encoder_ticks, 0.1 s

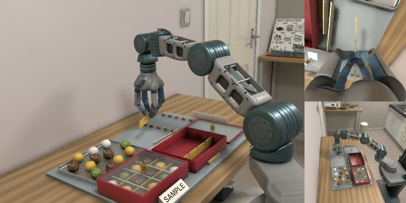R joints 50 -36 48 45 -1 87 16, 660 -245 93, 0 0 -100, 88 -48 0, 4, tips 0 -11 157, 12 0 157, 0 12 157, -12 0 156. Torso joints 522. Base. Camera -88 697 520, 59 -75 -30, -80 -60 -5
2617,1633,2589,2565,2042,3035,2230,4,0,-11,157,12,0,157,0,12,157,-12,0,156,522,0,0,2048

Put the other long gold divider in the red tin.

2618,1618,2508,2655,2091,3031,2217,0,0,1,151,-6,0,147,0,-4,148,3,0,147,523,0,0,2048
